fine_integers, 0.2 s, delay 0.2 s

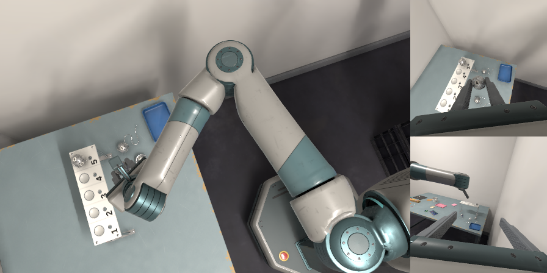R 686 -31 524, -14 95 -26, 99 14 -1, 128. L 446 616 340, 49 19 -85, 37 -93 0, 39. Camera 232 466 1349, 20 -9 -98, -42 -91 0
68587,-3094,52418,-12881,-14734,-9714,12800,44632,61624,33970,-28731,-5525,-8244,3854

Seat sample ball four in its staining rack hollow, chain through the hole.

68592,-3057,52421,-12876,-14742,-9714,12800,47589,70067,39434,-29167,-4045,-8494,3367
